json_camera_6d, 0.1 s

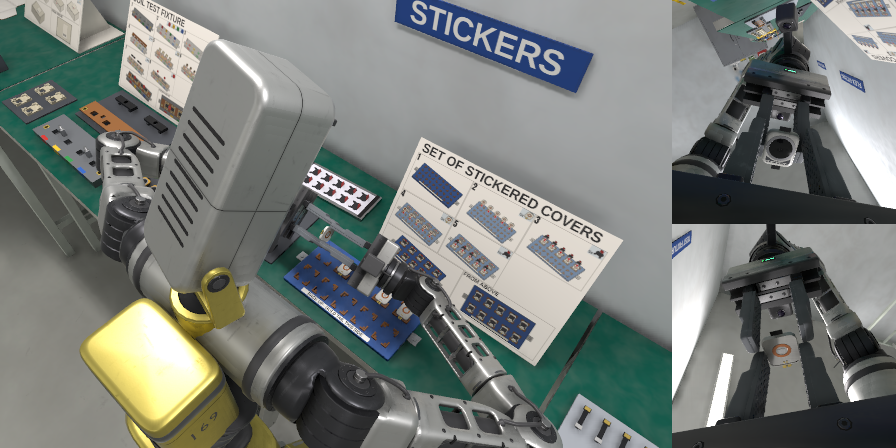R -10 25 896, -84 -54 8, -53 84 3, 29. L -19 18 923, 76 50 -43, 53 -85 -4, 36. Base. Camera 899, 0 -65 -76
{"right": {"position": [-0.010, 0.025, 0.896], "rotation": [0.088, 0.019, 0.996, -0.535, 0.844, 0.031], "gripper": 0.029}, "left": {"position": [-0.019, 0.018, 0.923], "rotation": [0.379, 0.198, 0.904, 0.532, -0.846, -0.037], "gripper": 0.036}, "base": [0.000, 0.000, 0.000]}

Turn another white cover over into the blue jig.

{"right": {"position": [-0.009, 0.025, 0.896], "rotation": [0.095, 0.018, 0.995, -0.530, 0.847, 0.035], "gripper": 0.027}, "left": {"position": [-0.020, 0.017, 0.924], "rotation": [0.378, 0.197, 0.905, 0.532, -0.846, -0.038], "gripper": 0.036}, "base": [0.000, 0.000, 0.000]}
